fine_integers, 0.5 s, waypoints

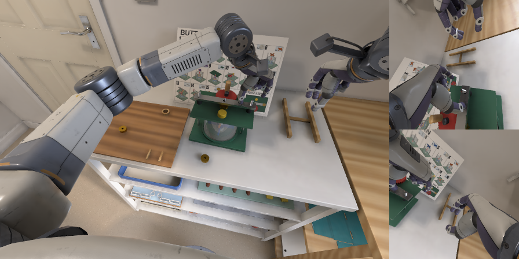R 531 -222 233, 0 0 -100, 100 -8 0, 36, tips 15 22 124, 23 72 126, 6 72 125, -10 41 66, -21 39 59. L 582 -78 175, 0 0 -100, -54 84 1, 48, tips 15 -4 124, 15 -90 125, 6 -44 74, -10 -40 66, -21 -39 60. Base. Head 12 51. Camera 124 16 532, 62 13 -77, 21 -98 0
53068,-22226,23257,-23074,-21293,-20,3551,1493,2162,12447,2334,7203,12551,590,7221,12542,-965,4051,6586,-2115,3897,5935,58178,-7816,17466,8919,-30091,-89,4776,1540,-386,12356,1469,-8959,12482,632,-4365,7400,-989,-4046,6640,-2091,-3873,6005,0,0,0,2084,8824

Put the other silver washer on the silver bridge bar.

53107,-22215,23246,-23074,-21292,-12,3599,1497,2172,12448,2332,7210,12549,588,7228,12539,-968,4056,6604,-2089,3911,5855,58321,-6588,17266,8907,-30100,-42,4768,1468,-423,12402,1474,-8953,12486,633,-4366,7411,-997,-4056,6637,-2092,-3920,5978,0,-10,1,2084,8824
